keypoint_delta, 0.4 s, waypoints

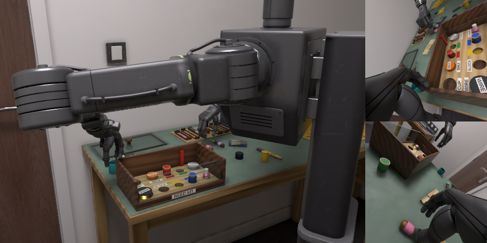R 102 436 1186, 0 100 0, -86 0 -52, 30, tips 13 18 105, 20 61 106, 5 61 106, -9 34 55, -18 33 50. L -205 385 847, -1 100 -4, -28 -4 -96, 53, tips 13 -6 104, 20 -72 105, 6 -72 105, -8 -33 56, -18 -33 49. Base. Camera 500, 0 31 95, 100 0 0

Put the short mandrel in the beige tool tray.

R500551502497501499505501503t500500500i500500500m500500500r500500500l500500500 L500500500502500504499499495t500500500i500500500m500499500r500500500l500500499 B500500500
